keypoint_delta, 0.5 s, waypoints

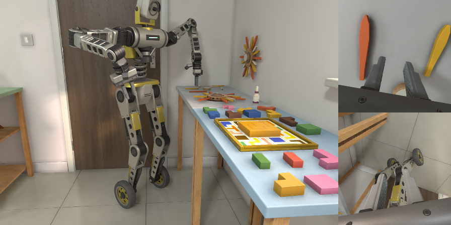R -180 205 1098, 21 92 34, -82 35 -45, 28. L 216 264 1868, 0 100 0, -4 0 100, 32. Base. Camera 1145, 0 26 97, 100 0 0

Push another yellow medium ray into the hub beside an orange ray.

R500500500 L447513572499500501501500501
